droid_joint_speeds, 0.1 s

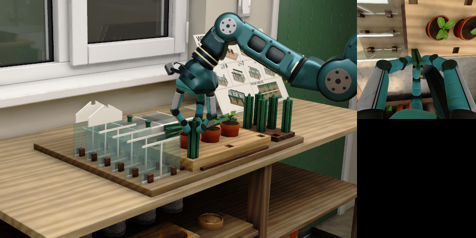R joints 19 24 93 18 -82 142, 546 -148 1025, 1 -13 -99, -95 -32 3, 21, tips 0 -19 153, 19 11 153, -13 7 151. Torso joints 832. Base. Camera 534 1150 1380, 4 -97 -25, -100 -5 3

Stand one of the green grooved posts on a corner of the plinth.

[0.00, 0.00, 0.00, 0.00, 0.00, 0.00, 0.77, 0.000, -0.051, 0.004, 0.033, 0.022, 0.004, -0.047, 0.024, 0.005, 0.000, 0.000, 0.000, 0.00]
